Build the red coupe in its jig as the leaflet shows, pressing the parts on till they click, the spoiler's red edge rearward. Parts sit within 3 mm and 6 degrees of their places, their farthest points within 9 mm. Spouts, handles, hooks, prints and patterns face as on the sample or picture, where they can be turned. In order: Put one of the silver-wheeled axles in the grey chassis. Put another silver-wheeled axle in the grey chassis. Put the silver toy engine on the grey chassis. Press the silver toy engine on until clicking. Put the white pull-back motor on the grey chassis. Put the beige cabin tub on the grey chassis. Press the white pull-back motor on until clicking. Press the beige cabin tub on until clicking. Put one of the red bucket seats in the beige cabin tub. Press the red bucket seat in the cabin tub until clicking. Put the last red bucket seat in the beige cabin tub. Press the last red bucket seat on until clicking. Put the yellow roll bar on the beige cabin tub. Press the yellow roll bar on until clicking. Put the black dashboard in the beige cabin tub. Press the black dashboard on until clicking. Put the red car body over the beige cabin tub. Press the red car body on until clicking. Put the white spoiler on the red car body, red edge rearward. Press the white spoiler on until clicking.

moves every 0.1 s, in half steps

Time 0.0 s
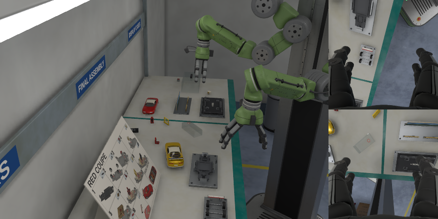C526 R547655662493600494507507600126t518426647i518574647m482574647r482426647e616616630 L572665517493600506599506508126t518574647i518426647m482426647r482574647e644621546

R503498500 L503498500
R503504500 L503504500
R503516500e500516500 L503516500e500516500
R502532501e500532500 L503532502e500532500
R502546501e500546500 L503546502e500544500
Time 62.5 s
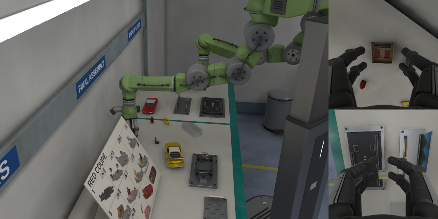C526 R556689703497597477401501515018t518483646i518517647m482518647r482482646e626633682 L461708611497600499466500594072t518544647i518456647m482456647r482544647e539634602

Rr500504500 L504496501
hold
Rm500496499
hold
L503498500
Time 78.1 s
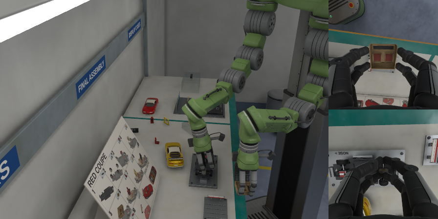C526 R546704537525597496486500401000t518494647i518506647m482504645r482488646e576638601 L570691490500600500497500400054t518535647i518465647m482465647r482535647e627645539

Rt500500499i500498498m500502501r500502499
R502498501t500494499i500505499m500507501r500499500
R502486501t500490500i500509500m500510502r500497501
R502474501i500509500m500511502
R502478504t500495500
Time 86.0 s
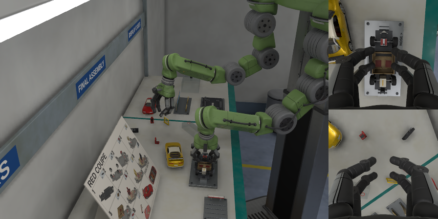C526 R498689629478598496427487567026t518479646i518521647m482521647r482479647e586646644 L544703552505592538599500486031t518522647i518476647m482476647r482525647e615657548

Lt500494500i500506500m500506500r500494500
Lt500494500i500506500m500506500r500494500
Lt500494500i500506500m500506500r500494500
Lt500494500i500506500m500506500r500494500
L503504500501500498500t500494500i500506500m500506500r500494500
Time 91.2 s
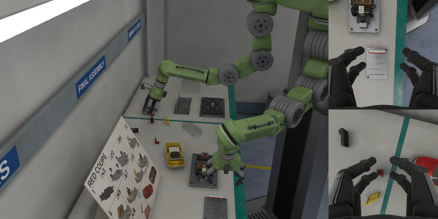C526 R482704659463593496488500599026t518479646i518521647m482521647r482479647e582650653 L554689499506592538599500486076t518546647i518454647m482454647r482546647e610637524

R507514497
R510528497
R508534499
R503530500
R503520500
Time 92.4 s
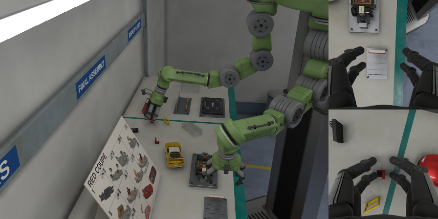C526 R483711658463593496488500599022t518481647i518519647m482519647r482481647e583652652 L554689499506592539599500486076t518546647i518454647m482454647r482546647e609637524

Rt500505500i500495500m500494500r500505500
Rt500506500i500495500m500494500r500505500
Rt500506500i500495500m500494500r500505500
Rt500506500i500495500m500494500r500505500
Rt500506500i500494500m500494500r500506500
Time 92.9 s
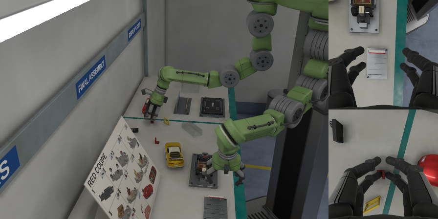C526 R483711658463593496488500599007t518490647i518512647m482511647r482488647e583652652 L554689499506592539599500486076t518546647i518454647m482454647r482546647e609637524

Rt500506500i500494500m500494500r500506500
Rt500506500i500494500m500494500r500506500
Rt500502499i500498499m500497498r500503499
Rt500511494i500484492m500482490r500518491
R502500501t500516490i500476486m500473484r500526485
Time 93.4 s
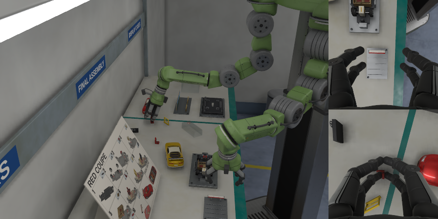C526 R483712658463593496488500599000t518495646i518507646m482508647r482491647e583652652 L554689499506592539599500486076t518546647i518454647m482454647r482546647e609637524

R502486501t500520488i500471482m500468480r500531481
R502464501t500513493i500481489m500477488r500522488
R505436496501496498500t500505497i500491495m500487494r500512494
R509412487504490498500t500499499i500499499m500494498r500505498
R519408467508476496500i500499499
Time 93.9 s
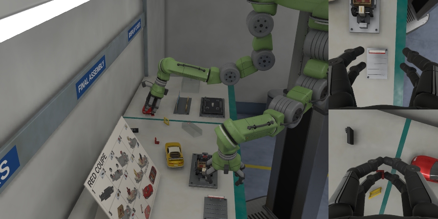C526 R484698657464593496484498599000t518494646i518507646m482507647r482490647e583649652 L554689499506592539599500486076t518546647i518454647m482454647r482546647e609637524

R531422441514460490500t500500499
R540446426516448487500
R545470419518442485500
R547488416516440484500
R548496414513438485500
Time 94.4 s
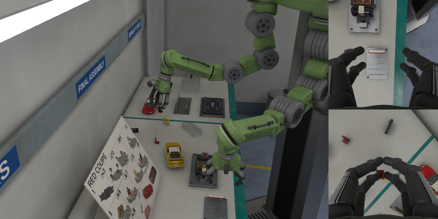C526 R494688638476597496441489580000t518493645i518507645m482508647r482490647e584644647 L554689499506592539599499486076t518546647i518454647m482454647r482546647e609637524

R548498414512438486500
R547498416510436485500
R547500416509436484500t500502499i500498499e493494475
R547500416508438486500e491496474
R547500416505438486500e491496474
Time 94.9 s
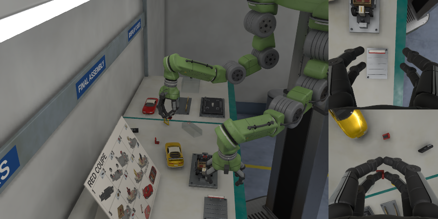C526 R506688616490599495407492536000t518494645i518507645m482508647r482490647e585643642 L554689499506592539599500486076t518546647i518454647m482454647r482546647e609637524

R547498416502438487500t500502500i500497499
R546498417500438486500
R546498417500438486500
R546498417498438486500 L502498501
R546498417495438487500t500502499
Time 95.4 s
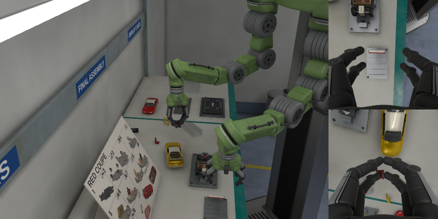C526 R518688594505600495402504481000t518494646i518507645m482508647r482490647e583640634 L554689498506592539599500486076t518546647i518454647m482454647r482546647e609637524

R546498417495438487500
R548498419492438487500t500503499i500496499
R548500419489438488500
R545500419489440488500e483494458
R545498419488440486500
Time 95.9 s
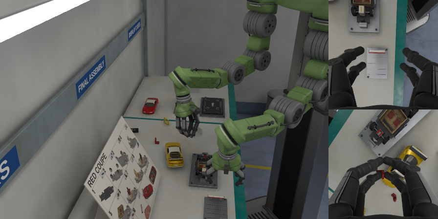C526 R530688573519598495427511432000t518494646i518507646m482508647r482490647e579637625 L554689498506592539599500486076t518546647i518454647m482454647r482546647e609637524

R545498419485440487500
R546498420482440487500
R546500420482442487500
R544512423481444489500
R541536428481450489500
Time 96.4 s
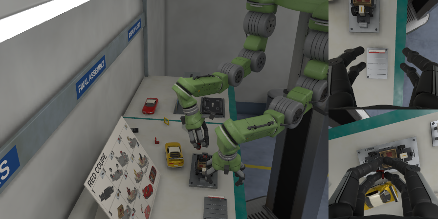C526 R542690552533594495472504404000t518494646i518507646m482508647r482490647e575634612 L554689498506592539599500486076t518546647i518454647m482454647r482546647e609637524

R531554446484462491500
R518556471491478496500t500502499i500497498
R506544492
R503522502497500500500i500497499
hold
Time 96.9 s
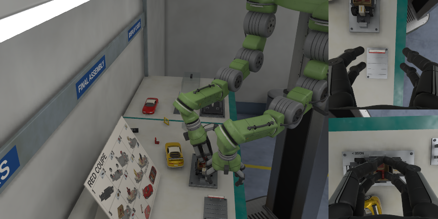C526 R545700546537593494486500401000t518494646i518507646m482508647r482490647e574638607 L554689498506592539599500486076t518546647i518454647m482454647r482546647e610637524

hold
Rt500503499
hold
hold
R499498504
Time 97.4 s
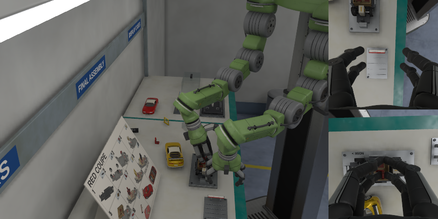C526 R545700546537593494486499401000t518495646i518507646m482508647r482490647e574639607 L554689498506592539599500486076t518546647i518454647m482454647r482546647e609637524

R498498506i500496498
hold
hold
Rt500502499i500497499
R500500503
R496508502500498500500
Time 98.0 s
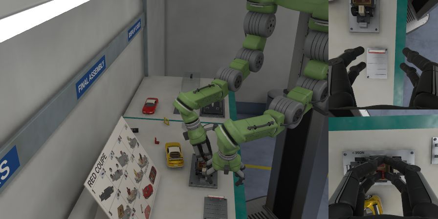C526 R545700546537593494486499401000t518494646i518507646m482508647r482490647e574639607 L554689498506592539599500486076t518546647i518454647m482454647r482546647e609637524

R492514501
R493516503
R498514503500500500500
R500512503
R502510501
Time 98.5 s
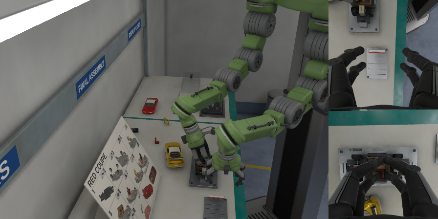C526 R544704546537593495487500401000t518494646i518508646m482508647r482490647e572639606 L554689498506592539599500486076t518546647i518454647m482454647r482546647e609637524

Ri500496498
hold
hold
Ri500496499
Rt500501500i500498500m500496498r500505498
Rt500495500i500504500m500502499r500499499
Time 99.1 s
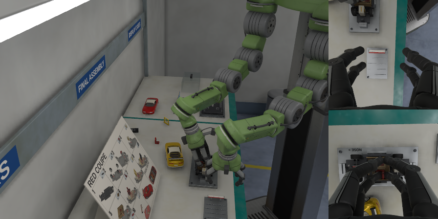C526 R544705546537593495487500401000t518494646i518507646m482508647r482490647e572639606 L554689498506592539599500486076t518546647i518454647m482454647r482546647e609637524

Rt500491500i500508500m500507499r500495499
Rt500490501i500509501m500508500r500493500
Rt500493501i500507501m500507500
Rm500507500
Rt500499500m500507501r500499500
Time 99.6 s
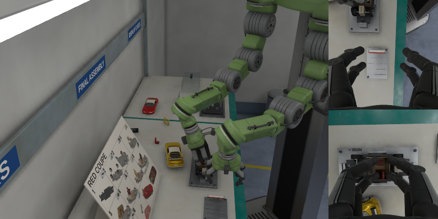C526 R544705546537593495487500401017t518484647i518516647m482513645r482484647e572639606 L554689498506592539599500486076t518546647i518454647m482454647r482546647e609637524

hold
Rm500506502
hold
Rm500507503
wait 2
R500492503499496502500m500508503
R502482504498488503500
R504478505493472507500
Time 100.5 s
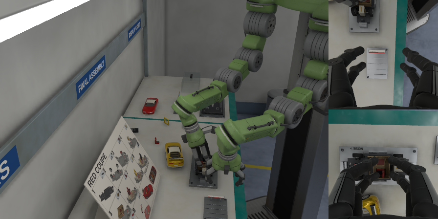C526 R543703546536593495490499401018t518483647i518517647m482521648r482484647e573639607 L554689498506592539599500486076t518546647i518454647m482454647r482546647e609637524

R506484509489456509500m500497499
R504490512486444512500m500495498
R502492514486438512500
R501494513486434512500
R499496512489434512500
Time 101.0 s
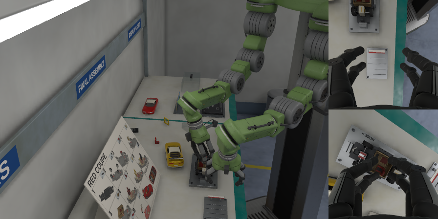C526 R544701549527596501543488411018t518483647i518517647m482517647r482484647e576642608 L554689498506592539599500486076t518546647i518454647m482454647r482546647e609637524

R498498510491434513500m500499500
R497498508492434511500
R499498509493434510500
R497496508494434508500
R496498509495440507500
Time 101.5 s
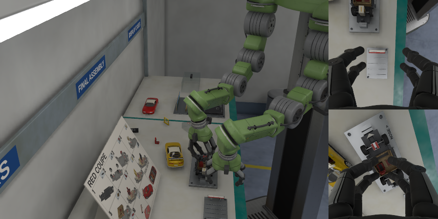C526 R542701551516598507586490450018t518483647i518517647m482517647r482484647e579645608 L554689498506592539599500486076t518546647i518454647m482454647r482546647e609637524

R495498507497448508500
R498498503499466504500
hold
R500498503
hold
hold
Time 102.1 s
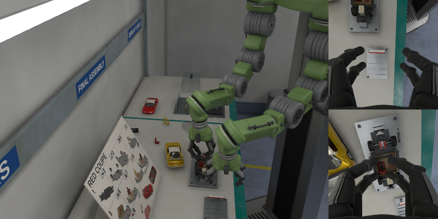C526 R541701551512599509594491468018t518483647i518517647m482516647r482484647e580646607 L554689498506592539599500486076t518546647i518454647m482454647r482546647e609637524

hold
R502498501497500500500t500504500i500496500m500496500r500504500
R502500501t500505500i500494500m500495500r500505500
Rt500505500m500495500r500505500
Rt500505500i500494500m500495500r500505500
R500500503t500505500i500494500m500495500r500505500
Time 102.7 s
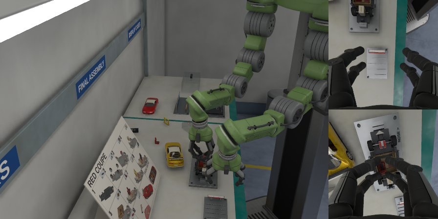C526 R541701551512599508595491469006t518489647i518511647m482511647r482489647e580646608 L554689498506592539599500486076t518546647i518454647m482454647r482546647e609637524

Rt500505500i500494500m500495500r500505500
R502500501t500505500i500495500m500495500r500505500
R502500501t500505498i500492497m500493497r500507497
R502504504t500519490i500473484m500474485r500526485
R501508506t500515492i500478488m500480489r500520489
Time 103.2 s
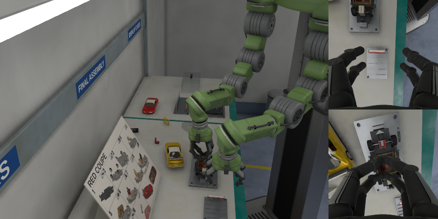C526 R541701551512599508595491469000t518495646i518506647m482506646r482494646e580647608 L554689498506592539599500486076t518546647i518454647m482454647r482546647e609637524

R503514507t500507497i500489495m500491496r500509496
R504520508t500503499i500495498m500497499r500504499
R505528511t500502499
R506534512r500504498
R508536513t500503498m500498500
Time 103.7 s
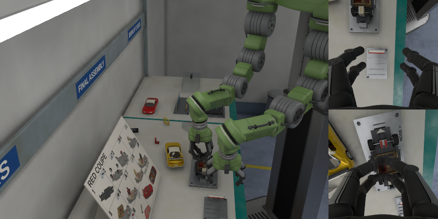C526 R541702551511599506595492469000t518494647i518506647m482505644r482494645e581648608 L555689499506592539599500486076t518546647i518454647m482454647r482546647e609637524

R508532510t500503498i500495497r500503499
R505516506m500499501
R504500505r500503500
R503498502
hold
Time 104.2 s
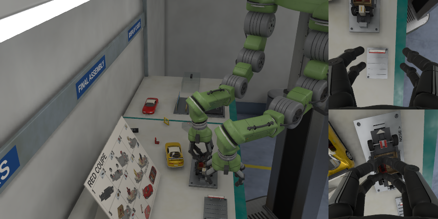C526 R541702551512599507595491469000t518493646i518506646m482505644r482492646e580647608 L554689498506592539599500486076t518546647i518454647m482454647r482546647e609637524

Ri500496498
R505500506m500499500
Rt500502499
hold
R500502503t500499499i500499499m500502500r500500499
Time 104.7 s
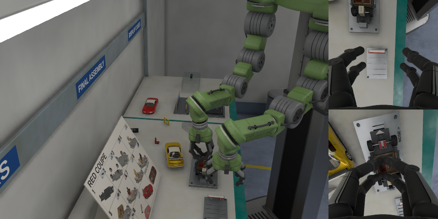C526 R541702551512599508595491469000t518493646i518506646m482505644r482493646e580647608 L555689498506592539599500486076t518546647i518454647m482454647r482546647e609637524

R500498503t500494499i500506500m500508501r500494500
R502488504t500490500i500511501m500512502r500490501
R503476502
R502478501t500495501i500506501
Ri500502500m500502501r500498501
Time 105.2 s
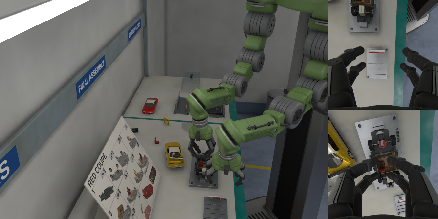C526 R541699551512599508595491469017t518483646i518516647m482517646r482483646e580645607 L554689498506592539599500486076t518546647i518454647m482454647r482546647e609637524

Rt500501500
R500498503t500501500m500499500r500501500
Ri500498500r500502500
R500506503t500504501i500495500m500495500r500506500
R500512503t500504500
R503512502t500505500i500494500m500495500r500506500
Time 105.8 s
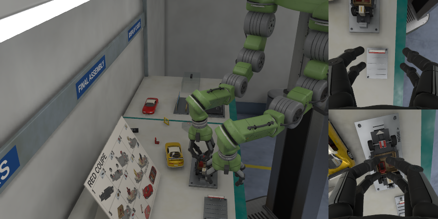C526 R541700551512599508594491468009t518487647i518512647m482513647r482488647e580646607 L554689498506592539599500486076t518546647i518454647m482454647r482546647e609637524

Rt500506500i500494500m500495500r500506500
R502500501i500494500m500495500r500506500
R500500503t500505500i500494500m500495500r500506500
Rt500504500m500494500
Rt500505498i500492497m500493497r500508497
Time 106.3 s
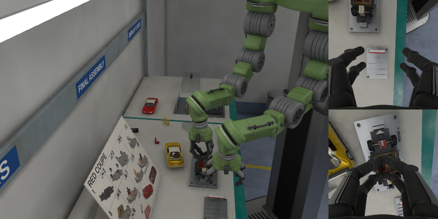C526 R541701551512599508595491469000t518493647i518507648m482508647r482494648e580646607 L554689498506592539599500486076t518546647i518454647m482454647r482546647e609637524

R500504503t500512494i500482491m500483492r500518491
R502508504t500505498i500493497m500494497r500507497
R503516507i500493497r500507497
R505528511502498501500m500495498r500506497
R507538515i500494497
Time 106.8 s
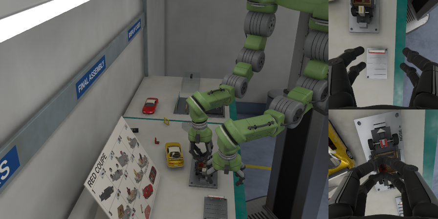C526 R541702551510599507595492469000t518494647i518506647m482507645r482495646e580647608 L555689498506592539599500486076t518546647i518454647m482454647r482546647e609637524

R508548516t500504498m500496499r500506498
R508550516
R508546516r500506499
R508526510i500494497
R507504505t500503498r500505499
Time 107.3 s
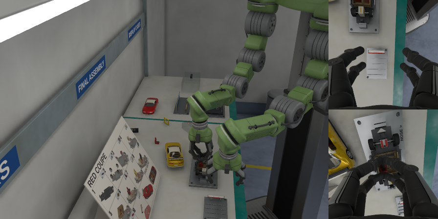C526 R541702551509599505595493469000t518494647i518506647m482507644r482495645e581648608 L555689499506592539599500486076t518546647i518454647m482454647r482546647e609637524

R507498505508500496500
R507500505
Ri500495498r500505498
Rm500497499r500505498
R504502505
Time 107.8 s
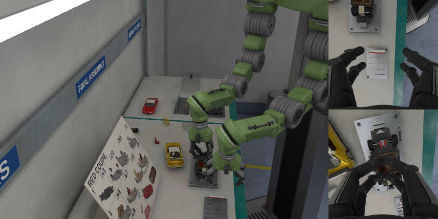C526 R541702551511599508595492469000t518493646i518506647m482507646r482494646e581647608 L555689498506592539599500486076t518546647i518454647m482454647r482546647e609637524

R502502504t500500499i500499499m500500499r500501499
R500500503t500494499i500506499m500506500r500494500
R500488503t500490500i500511500m500510501r500489500
R503476502i500511500m500510501
R503478502i500507501
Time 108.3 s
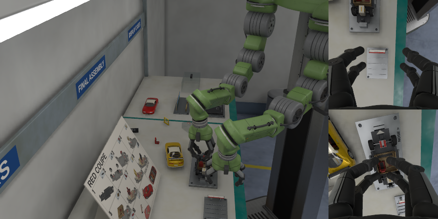C526 R541699551511599508595492469016t518484646i518515646m482516646r482485646e580646607 L554689498506592539599500486076t518546647i518454647m482454647r482546647e609637524

Rt500499500m500502500
hold
Ri500499500m500499500
Rt500501500i500498499r500501500
R500504503t500504500i500495499m500497500r500503500
R500508503i500495500m500497500r500504500
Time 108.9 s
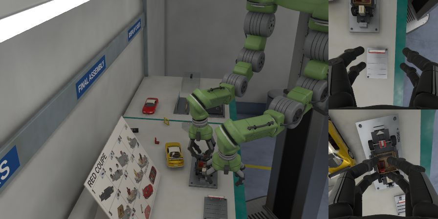C526 R541699551511599509595492469013t518486646i518514646m482515646r482485646e580645607 L554689498506592539599500486076t518546647i518454647m482454647r482546647e609637524

R500510503498502499500t500504500m500496500r500504500
R500508503t500504500i500496500m500496500r500504500
R500506503500500500500t500504500i500495500m500496500r500504500
Rt500504500i500495500m500496500r500504500
Rt500504500i500495500m500496500r500504500
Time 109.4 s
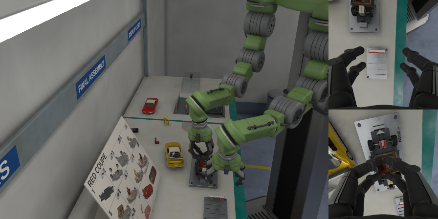C526 R541701551512599508595491469000t518492646i518508647m482510646r482491646e580646607 L554689498506592539599500486076t518546647i518454647m482454647r482546647e609637524

R503500502t500504500i500496500m500496500r500504500
R502504504t500504500m500496500r500504500
R502508504m500496500r500504500
R501512506t500504498i500493497m500495498r500505498
R504520508t500504498i500492497
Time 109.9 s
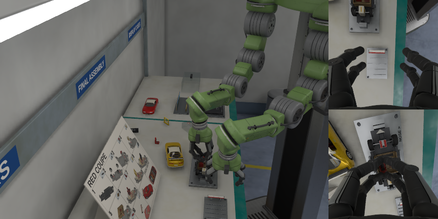C526 R541702551511599508595492469000t518494647i518507647m482508647r482494646e580646607 L555689498506592539599500486076t518546647i518454647m482454647r482546647e609637524

R505528511
R506534512
R508534510i500493497
hold
Rt500503498
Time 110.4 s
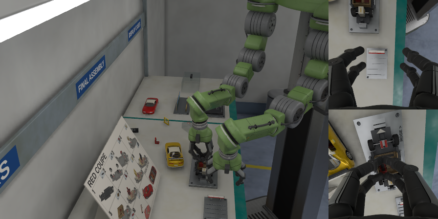C526 R541703551510599505595492469000t518494647i518506647m482509645r482494645e581647608 L555689499506592539599500486076t518546647i518454647m482454647r482546647e609637524

R508532510i500494497
R508530510
R505516506
R505502503
R504498501
Rt500503498
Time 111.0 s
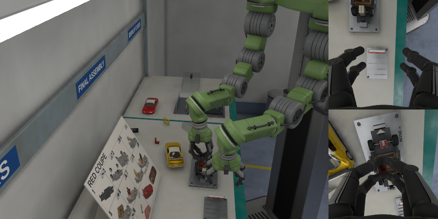C526 R541702551511599507595491469000t518493646i518506647m482508646r482494646e580647608 L554689498506592539599500486076t518546647i518454647m482454647r482546647e609637524

R505500503i500495498m500494498
hold
Rt500503499
R503500502t500500499i500499498m500498498r500502499
R503498502t500493500i500507500m500504500r500495500
